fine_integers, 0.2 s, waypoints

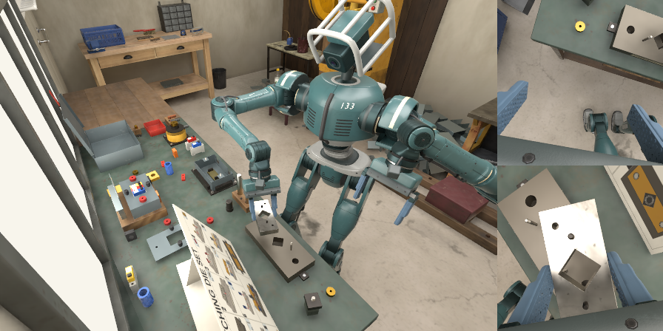R 514 11 129, 23 30 -92, 80 -60 0, 58. L 386 294 251, 30 -6 -95, -19 -98 0, 110. Base. Camera 982 382 788, -58 -54 -61, -66 75 -3
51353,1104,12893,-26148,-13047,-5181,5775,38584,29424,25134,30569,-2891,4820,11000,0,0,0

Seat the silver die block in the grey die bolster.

50984,3366,13293,-24849,-14941,-4924,4779,38520,29416,25171,30565,-2891,4833,11000,-16,-6,0
